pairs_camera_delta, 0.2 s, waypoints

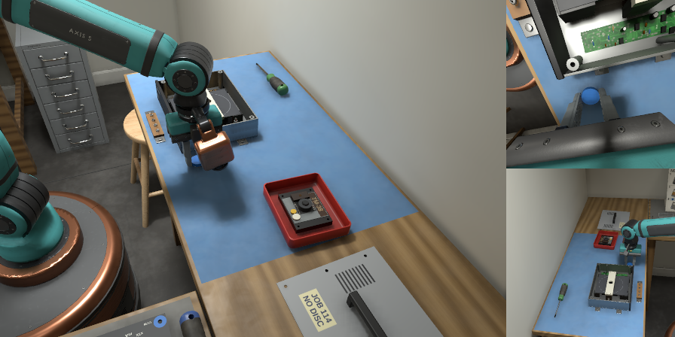R -128 -24 935, -2 74 67, 92 -24 30, 30. Camera 633, 3 -74 -67

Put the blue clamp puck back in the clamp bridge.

position x=+1 y=-13 z=-11 grip=-9
